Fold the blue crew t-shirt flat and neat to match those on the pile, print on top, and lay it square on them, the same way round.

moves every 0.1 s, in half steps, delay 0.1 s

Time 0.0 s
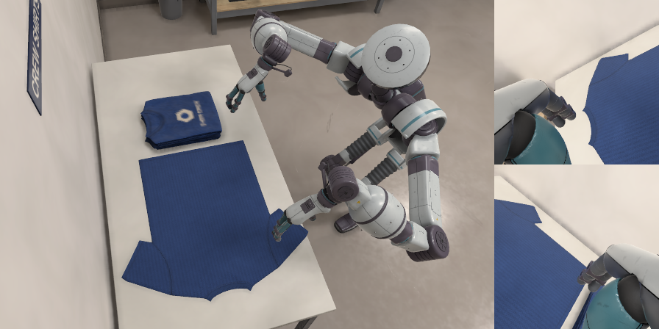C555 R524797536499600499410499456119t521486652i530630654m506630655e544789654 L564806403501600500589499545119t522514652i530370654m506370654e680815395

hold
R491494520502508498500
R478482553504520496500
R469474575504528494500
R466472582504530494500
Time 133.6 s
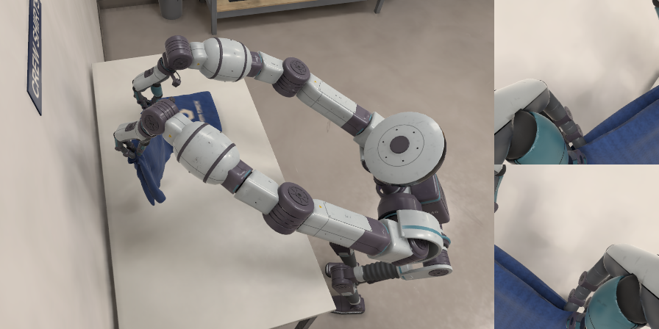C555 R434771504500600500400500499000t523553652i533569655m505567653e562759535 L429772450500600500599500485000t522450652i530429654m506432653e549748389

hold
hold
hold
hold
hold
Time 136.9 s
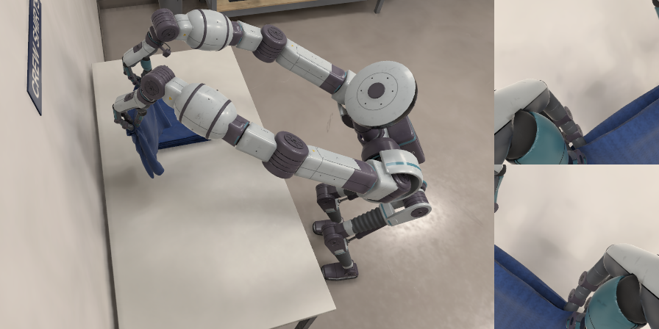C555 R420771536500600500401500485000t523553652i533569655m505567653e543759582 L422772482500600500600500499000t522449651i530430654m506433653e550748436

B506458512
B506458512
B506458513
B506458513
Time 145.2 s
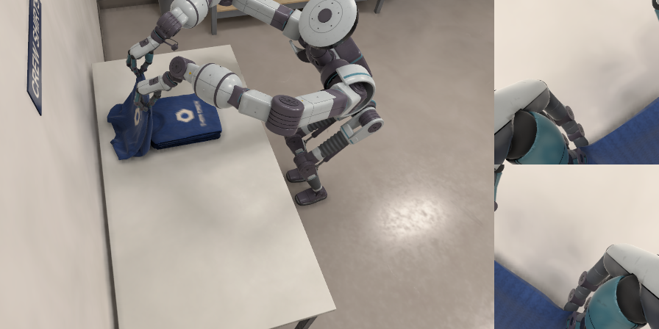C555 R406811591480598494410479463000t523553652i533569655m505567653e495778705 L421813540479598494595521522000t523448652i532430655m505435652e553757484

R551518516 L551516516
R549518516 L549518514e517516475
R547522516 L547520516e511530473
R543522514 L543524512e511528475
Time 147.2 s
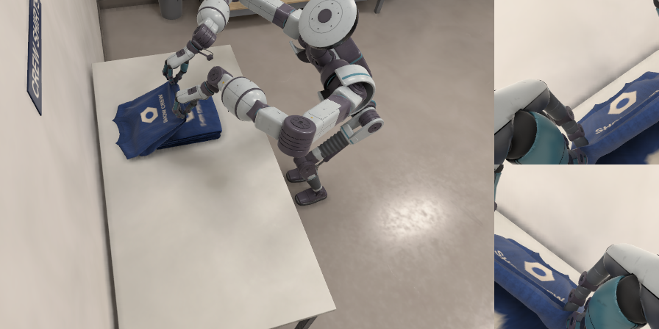C555 R440831601480598494410479462000t523553652i533570655m505567653e505786727 L455832550480598494595521522000t523448652i532430655m505435652e564766469

hold
hold
L502498500
hold
L502498498
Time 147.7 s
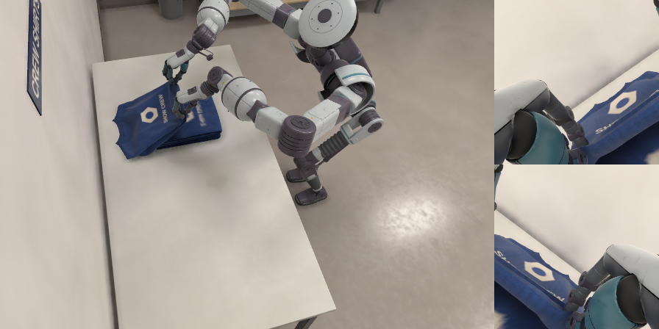C555 R440831601480598494410480462000t523553652i533570655m505567653e505787727 L455832549480598494595521522000t523448652i532430655m505435652e564766469

hold
L502500500
hold
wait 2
R506506502 L506504500
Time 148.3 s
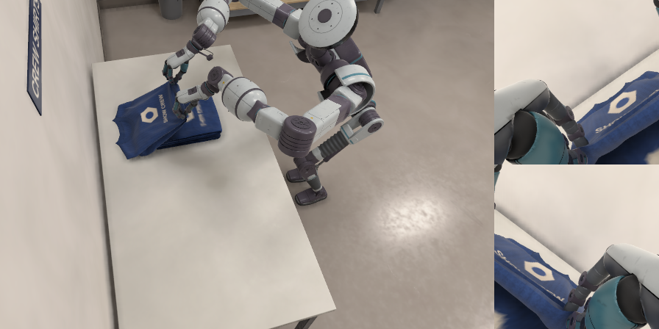C555 R440831601480598494410480462000t523553652i533570655m505567653e505786727 L456832549480598494595521522000t523448652i532430655m505435652e564766469

R512512501 L514510501500498500500
R518516503500498500500e504502506 L520516503
R522518503e506498510 L524520505500498500500t503470486
R526522503500498500500e507502512 L528524505
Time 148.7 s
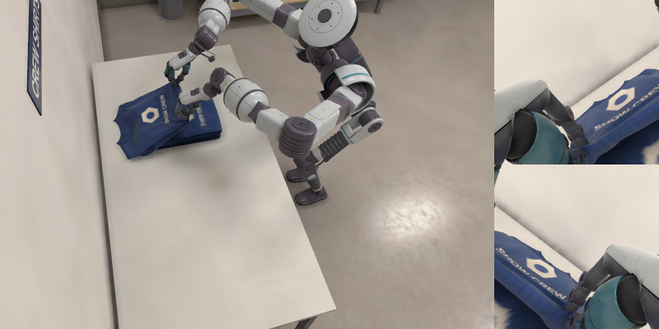C555 R443834601480598494410479462000t523553652i533570655m505567653e506787728 L459835550480598494595521523000t523448652i532430655m505435653e565767469

R528524505e504510508 L532526505500498500500i496524490
R532528507502498500500 L536526506
R534528508 L538526508500498500500i500525489e506506494
R538526508500498500500 L540526508t505469485m502508496e504504498
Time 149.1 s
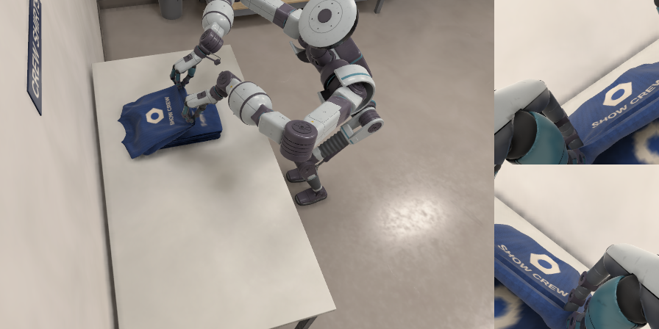C555 R449839602480598494410479461000t523553652i533570655m505567653e507789730 L465840551480598494595521524000t521448652i524428655m505435653e566769467

R540526508 L540526508498498498500e504502496
R538524510 L540526510
R539524512 L541524512m501509496
R541524512 L538522510
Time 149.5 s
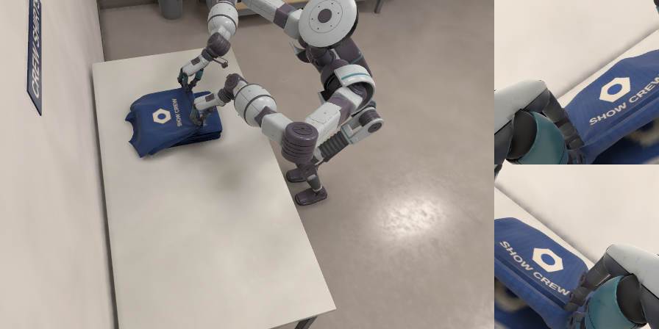C555 R457844604480598493411479460000t523553652i533570655m505567653e509791733 L474846553480598493594521525000t521448652i526428655m506435653e567770466

R541522512 L540522510
R537518512 L538520510e504504494
R536518510 L536518510e500502500
R534516510 L532516511e500502498
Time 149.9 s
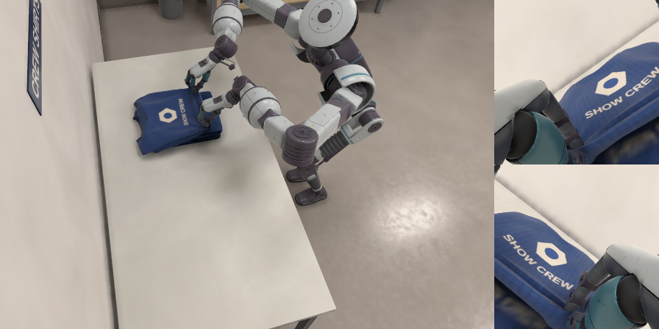C555 R465849606480598493411479460000t523553652i533570655m505567653e511794736 L482850555480598493594521525000t521448652i526429655m506435653e568773464

R528514509 L528514509e500504498
R524510507 L524510507e500504498
R518508505 L520508507e498504500
R510504504 L510504504
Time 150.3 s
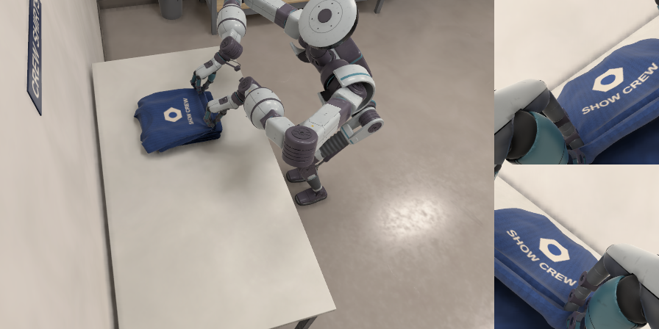C555 R471851608480598493411479460000t523553652i533570655m505567653e513795738 L488853557480598493595521525000t521448652i526429655m506435653e568773464

hold
hold
hold
hold
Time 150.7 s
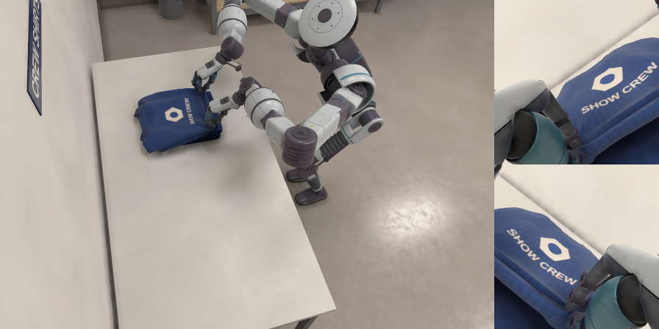C555 R472852608480598494411479460000t523553652i533570655m505567653e513796739 L489853557480598493595521525000t521448652i526429655m506435653e567774464

hold
hold
L500502500
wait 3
R506504504 L504504502
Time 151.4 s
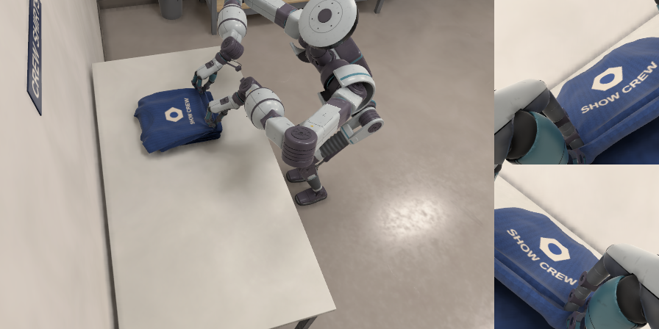C555 R472852608480598494411479460000t523553652i533570655m505567653e513796739 L489853557480598493595521525000t521448652i526429655m506435653e567774464

R512508505 L510508504
R518512507 L516512507
R522514507t503530485 L520514509e496502500
R524516509 L522514509500502500500e498502500
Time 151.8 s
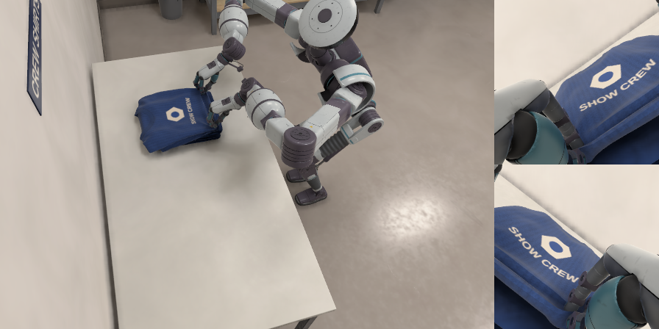C555 R475853609480598493411479460000t523553652i533570655m505567653e514796739 L491855558480598493595521525000t521448652i526429655m506435653e567775464

R525516511 L522514509e500502496
R527514511500502498500 L524514509
R525512511 L522514509
R520510509e506498506 L520514509500502498500
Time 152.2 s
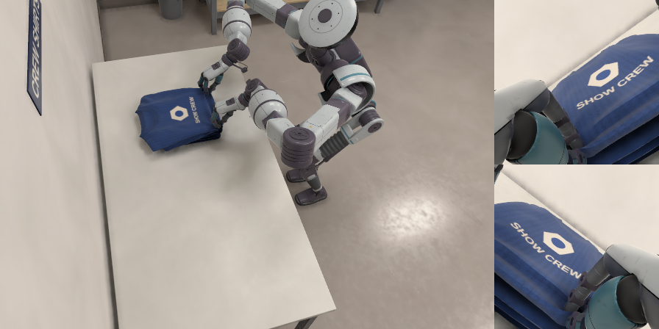C555 R480856611480598493410479461000t523553652i533570655m505568654e515798741 L495857560479598493595522524000t521448652i525428655m506435653e566775464

R516510507502502500500 L516514507502502498500
R510510506 L512514503
R506510502502500498500
R502508502
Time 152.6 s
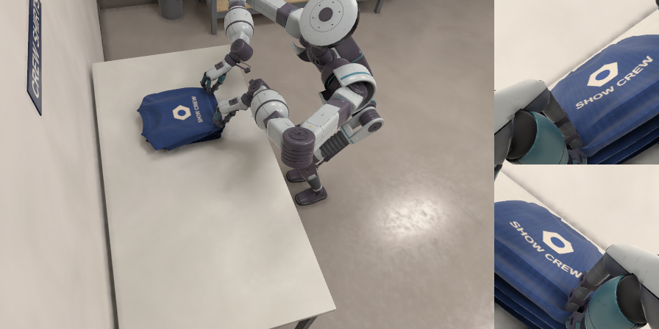C555 R482856612479598494410478462000t523553652i533570655m505568654e516798742 L498857561479598494595522523000t521448652i525428655m506434653e566775464

hold
hold
hold
hold
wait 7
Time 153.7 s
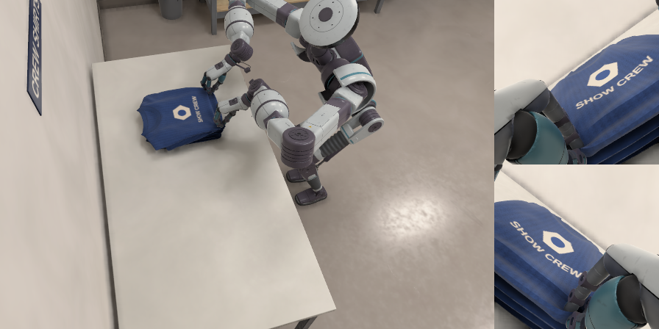C555 R482856612479598494410479462000t523553652i533570655m505568654e516798742 L498857561479598494595522523000t521448652i525428655m506434653e566776464

R504506502 L506508502
R508502504t502524489i496479491m501491496 L508506502t503475489i504522491m501507497
R510500504t500507497i497491496m501498499 L510504502t501492497i504511496m500499499
R508500504t499496501i497498499m501501501 L510502504t499503501i503503499m500496501
R506500504t499490501i497503499m500505500 L508502504500500498500t498509501i500497499m500492501
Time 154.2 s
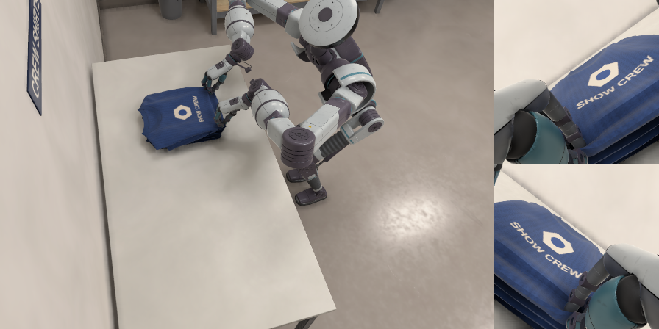C555 R483856613480598494410479462000t522553652i532570655m505568654e516798743 L499857561479598494595522523000t523449652i530429655m506434653e566775464

R506500504t499493501i498501499m500502500 L508502502t498507501i500499500m500496501
R506500504t500491501i499504500m500505500 L508502502t499508501i500496500m500493501
R506500502t500497500 L508502502t500503500m500495501
R510494504502500494500t500496500i500507500m500507500 L510496502502500494500t500504500i500494500m500492501
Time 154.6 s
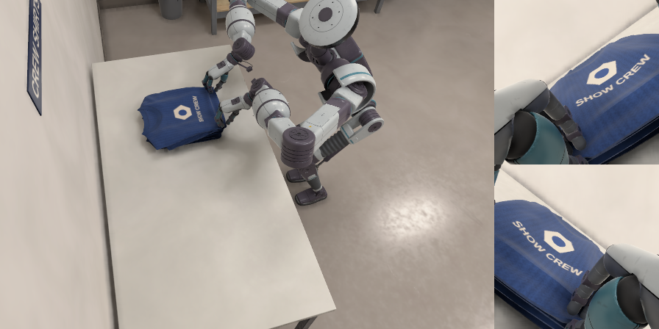C555 R485856613480598494410479461010t521543653i529572654m506573654e517798743 L501857562480598494595521523011t521458653i530427655m506427654e566775464

R514486505504500490500t500499500i500502500m500501500 L512486503504500490500t500501500i500499500m500496501
R514476505503500486500t500497500i500503500m500503500 L512474505505502486500t500503500i500497500m500494500e518470497
R512470503505500484500m500501500 L512468503505504484500i500499500m500499500
R504462504505498486500t500495500i500505500m500505500 L508458500503506484500t500505500i500495500m500498499
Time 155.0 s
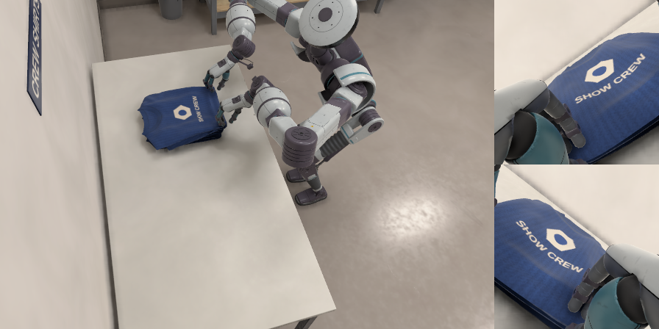C555 R488853614486599496409486461018t521539653i529577655m506577654e518796744 L504855562486599496596514523020t521461653i530423655m506419655e568773464

R500454504505494488500t500498500i500501500m500501500 L504452494503508486500t500502500i500499500m500502500
R496446508505492486500t500496500i500503500m500503500 L502444490505508486500t500504500i500496500m500498500
R494440510503490486500t500498500m500501500 L501440488505510488500t501501500i500499500m500499500
R495438512501490488500t500496500i500504500m500504500e519470513 L503438486504512490500t501504500i500497500m500497500
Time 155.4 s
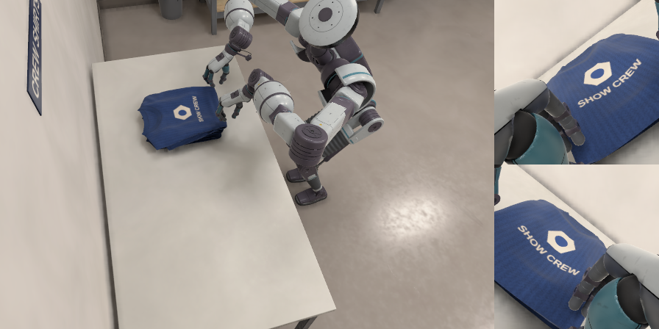C555 R489844616496600499409496458025t521535653i529580655m506581654e519791744 L505845562497600499598504519026t521465653i530419655m506419655e575767461

R493440514502488490500t500499500i500501500m500501500 L501438484504514492500t500501500i500499500m500499500e539508478
R489440517502488492500t500497500i500502500m500503500 L501438480504514492500t500503500i500497500m500498500
R485440519502488492500t501499500m500501500 L499440476504514492500t500501500i500499500m500499500e535514478
R483440521502488492500t501498500i500502500m500502500 L497440474504514492500t500502500i500498500m500498500e533510483
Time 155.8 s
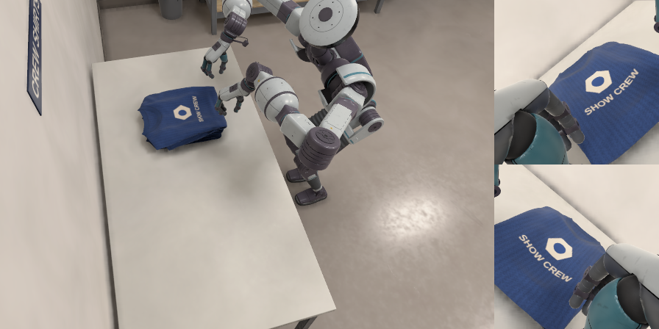C555 R488831619503600500413503450031t521532653i529583655m506584654e522785747 L506832558503600501600497509031t521468653i530416655m506416655e583767457

R481442523502488492500 L497440472504514492500m500499500e529516483
R479442523502488492500t500498500i500502500m500502500 L495440470504514492500t500502500i500498500m500499500
R477444523502490492500 L495444468504512494500i500499500
R477448525502490492500 L493448468504512494500i500499500m500499500
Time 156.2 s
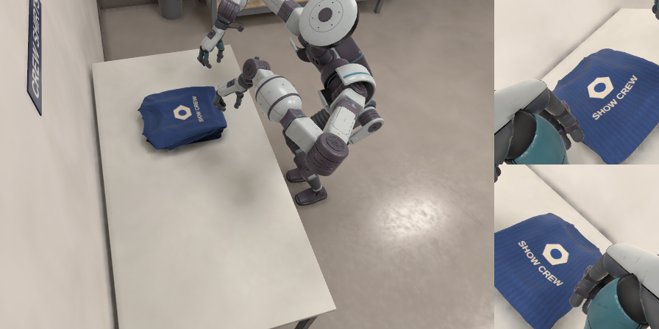C555 R484819624509600502418508443035t522530653i529585655m506586654e525783749 L505819553509600503600491499035t521470653i530414655m506414655e590769453

R477450525502490492500t500498500i500501500m500501500 L493450468504512494500t500501500i500499500m500499500
R477454525502490494500 L493454470502512494500t500501500m500498500e510508494
R477460523502492494500i500501500m500501500 L495458470502510494500t500501500i500499500e502518494
R479466521502494494500i500501500m500501500 L495464472502508494500t500502500i500499500
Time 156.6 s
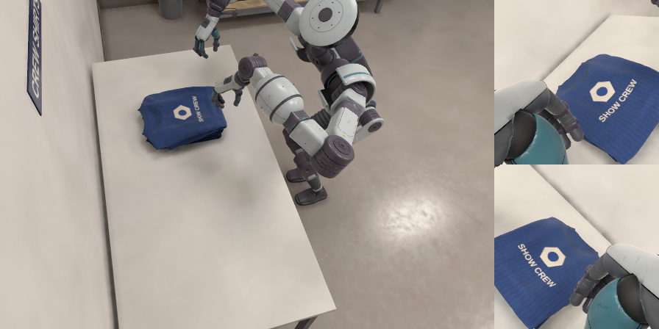C555 R480808629514599504423513437038t521529653i529587655m506587655e526782749 L504808546513599504599487490037t521471653i530413655m506413655e594770451

R481470517500494496500 L493470474502506496500
R488482511500496498500 L495484486
L500494496
R500500500
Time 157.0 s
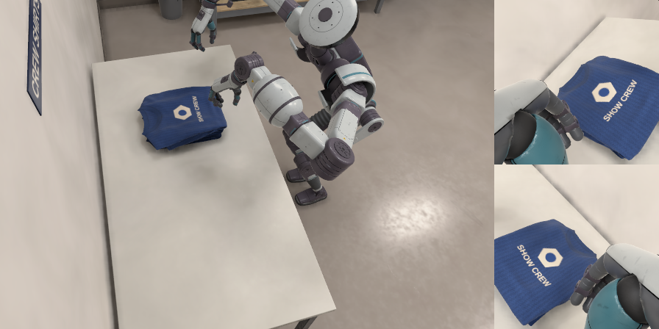C555 R476802633517599504426515434039t521528653i529588655m506588655e526781749 L503802541516599505598484485040t521472653i530412655m506412655e594772451

hold
hold
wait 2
R500500498
hold
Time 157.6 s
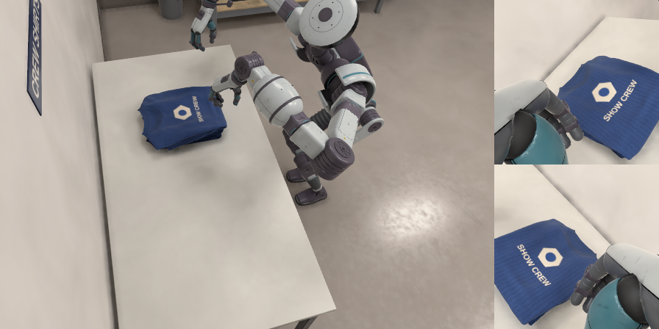C555 R476802633517598505426516434040t521528653i529588655m506588655e526781749 L503802541516599505598484485040t521472653i530412655m506412655e594772451

hold
hold
R496502500500502502500t500497500i500503500m500503500e502494500 L496502496500498500500t500503500i500497500m500497500
R490502500500506502500t500498500i500502500m500502500e502492500 L492504494500494502500t500501500i500499500m500499500
R486504501500508502500t500495500i500504500m500504500 L490504492498492502500t500504500i500496500m500496500
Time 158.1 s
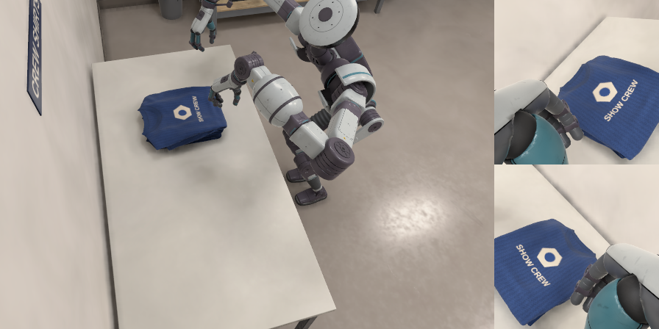C555 R475802632516599505426515435042t521527653i530589655m506590655e526780749 L503803541516599505598485486043t521474653i530411655m506410655e594772451

R484506503500510504500t500498500i500501500m500501500 L488506491498492502500t501501500i500499500m500499500
R482508503500510504500t500496500i500504500m500504500 L485508489498490504500t501504500i500496500m500496500
R482508501500512504500t500499500i500501500m500501500 L485510489498488504500t500501500i500499500m500499500
R480510499500512504500t500496500i500504500m500504500 L483510489496488504500t500504500i500496500m500496500
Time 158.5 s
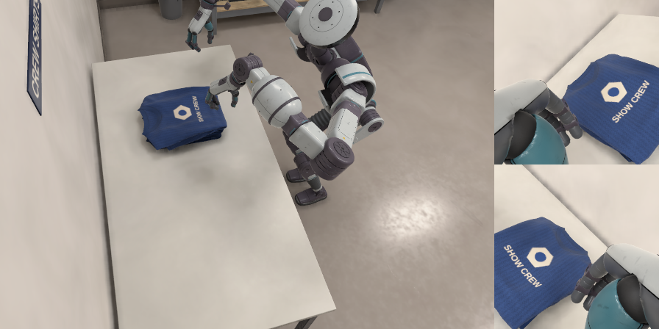C555 R472804633514599503421514440050t521523653i530593655m506593655e526780749 L500804539514599505599487493049t522477653i530407655m506407655e594772451

R478512499500512506500t500499500i500501500m500501500 L479512489496488504500t500501500i500499500m500499500
R474514499500514506500t500496500i500504500m500504500 L477514487498486504500t500504500i500496500m500496500
R472516499500514506500t500499500i500501500m500501500 L477516487498486504500t500501500i500499500m500499500
R470518497500514506500t500496500i500504500m500504500 L475520485496486506500t500504500i500496500m500496500
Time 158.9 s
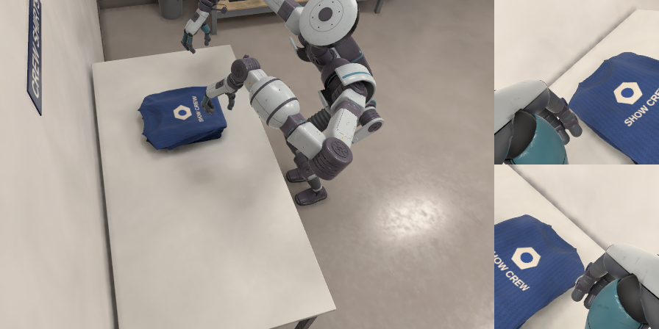C555 R467806633511599502415511449056t521520653i530596655m506596655e525781748 L495807536511599505599489503055t521479653i530404655m506404655e593772451

R470522495500514506500t501499500i500501500m500501500 L473522485496486506500t500501500i500499500m500499500
R470524495500516506500t501496500i500504500m500504500 L471522485496486506500t500504500i500496500m500496500
R468524495498516506500t500499500i500501500m500501500e494498492 L469524487496484504500t500501500i500499500m500499499e486500505
R466524494498516506500t500495500i500504500m500504500 L467526487496484504500t500504500i500496500m500497499e484498507
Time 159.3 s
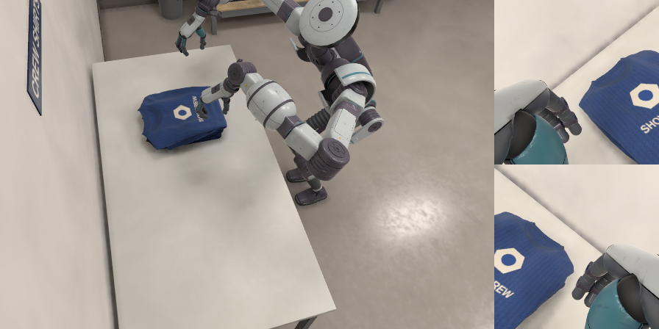C555 R460811632508600501410508458062t522517653i530599655m505600655e523781747 L489811533507600503599493514061t521482653i530401655m506401655e591773451

R466524494500514506500t500498500i500501500m500501500 L467526487496484506500t500501500i500499500m500499500e484504505
R466528494500514506500t500496500i500504500m500504500 L467528485496484506500t500504500i500496500m500496500e482508505
R466528492500516508500t500499500i500501500m500501500 L467530485496486506500t500502500i500499500m500499500e480502509
R466530492500516508500t500496500i500504500m500504500 L465530488498486504500t500505500i500496500m500496500
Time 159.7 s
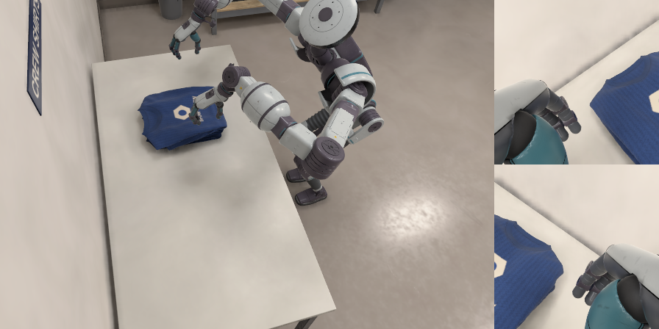C555 R453816631504600500405504468068t521514653i530602655m505603655e521781744 L482817530503600502597496525067t521485653i530398655m505398654e587774453

R466528490500514506500t500499500i500501500m500501500 L466528490498486504500t500502500i500499500m500499500
R464528490500510504500t500496500i500504500m500504500 L466528490498488504500t500504500i500496500m500496500
R464530490500506504500t500499500i500501500m500501500 L466530490498494504500t501501500i499499500m500499500
R466532490t500495500i500504500m500504500 L464532490498498502500t501504500i499496500m500496500
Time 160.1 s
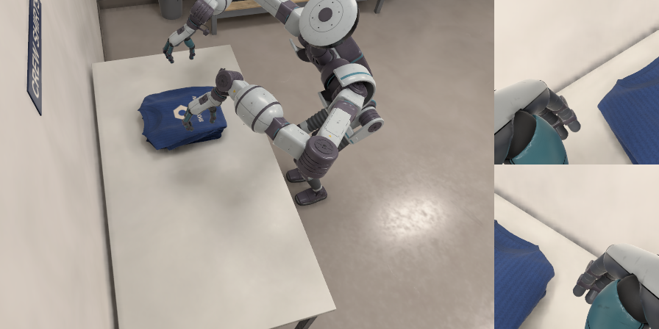C555 R445822629501600500403501477074t521511653i530605655m505606655e517783741 L475823528501600501594499534074t521489653i530395655m505395654e583775455

R465534488t500498500i500501500m500501500 L464534490t500502500i500499500m500498500
R465532488t500496500i500504500m500504500 L466534490t500505500i500496500m500495500
R466534490t500499500i500501500m500501500 L466532490t500502500i500498500m500499500e486508505
R470532491t500496500i500504500m500504500 L468532489t500504500i500495500m500496500
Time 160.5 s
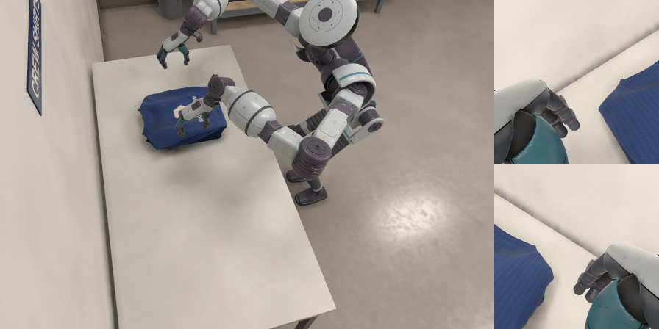C555 R437829626500600500403500477081t521508653i530609655m505609655e513785737 L468830526501600500594500534081t521493653i530392655m505391654e578779456

R472530491t500498500i500501500m501501500 L470530491t500502500i500498500m500498500
R474528493t500495500i500504500m501504500 L474528491t500505500i500496500m500495500
R476522493t500493500i500507500m500507500e491500488 L478522493t500507500i500493500m500493500
R488514495t500490500i500510500m500510500 L488514495t500510500i500490500m501491500
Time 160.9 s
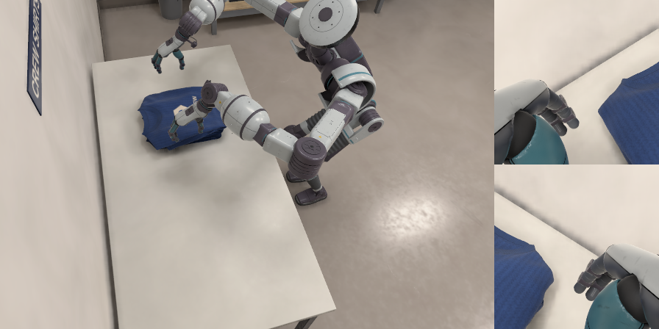C555 R431835625500600501403500477088t521504653i530612655m506612655e511787734 L461836524500600500594500534090t521497653i530387655m505387654e575781457

Rt500490500i500510500m500510500 L496504498t500510500i500490500m501490500
Rt500490499i500509500m500510500 Lt500510499i500490499m500490500
R500498502t501491498i500507499m500509499 Lt500508499i500493499m500491500
Ri500505499m500506500 Li500496499
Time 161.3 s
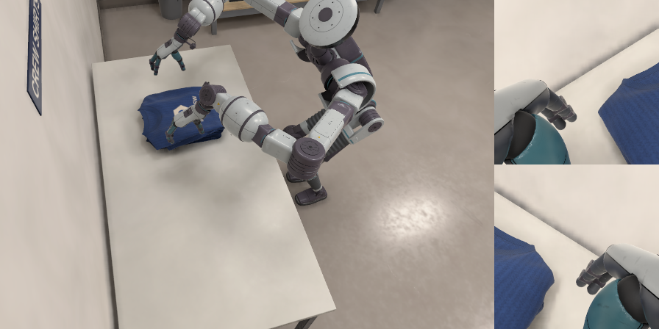C555 R431836624500600500403500477115t521490653i530626655m506626655e510787733 L460837524500600500594500534117t521510653i530372654m506374655e574782458

Rm500503500
Rt500499500 L500502500
L500502500
hold
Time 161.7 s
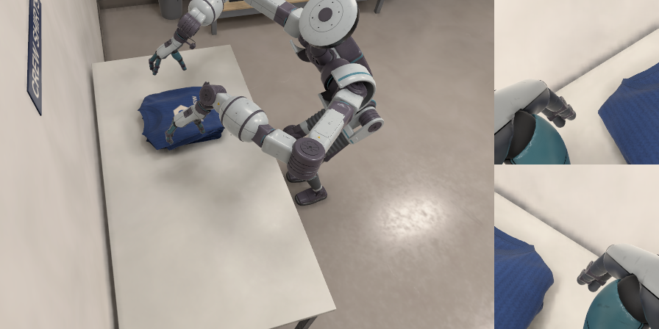C555 R430836624500600500403500477119t522486651i530629654m506630655e510787733 L460837524500600500594500534119t521513652i530370654m506370655e574782458

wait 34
R498502500 L498502498
R492512498 L492512496
R484524497 L486524495
R478536495 L480536493
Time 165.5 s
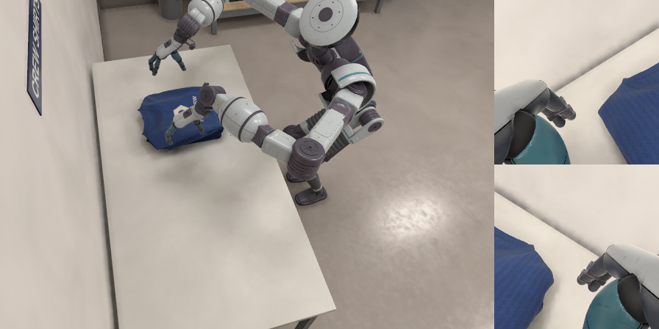C555 R430838624500600500403500477119t521486652i530629654m506630655e510787733 L459839523500600500594500534119t521513652i530370654m506370655e574783458

R476544495 L476542491e488512505
R478548495 L476546491
R480548495 L480546491
R482548495 L484550493
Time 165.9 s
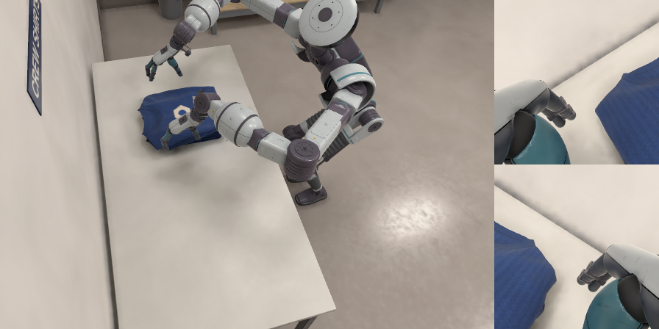C555 R425847623500600500403500477119t522486652i530629654m506630655e508790731 L454848521500600500594500534119t521513652i530370654m506370655e571786459

R484548493 L484550497
R490546490 L486546503e488520505
R495542488e492510490 L488542507e486512509
R499536486 L490534510
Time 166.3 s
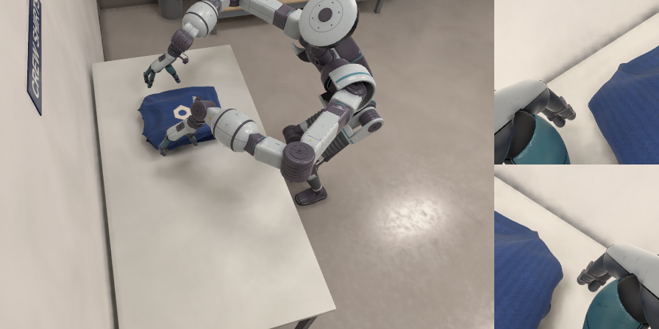C555 R422857621500600501403500477119t522486652i530629654m506630655e505794728 L451858521501600500594500534119t521513652i530370654m506370655e568791460

R503528482 L491528514
R505518482 L495520518
R505506480 L493506520
R505498482 L493496520
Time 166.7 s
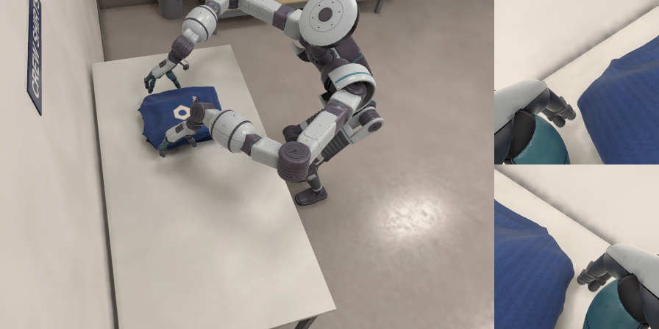C555 R422862618500600500403500477119t522486652i530629654m506630655e504796726 L450863524500600500594500534119t521513652i530370654m506370655e565793462

R507496482 L495496518
R507498482 L495498518
R505498480 L495500520
R505500480500502500500 L493498520
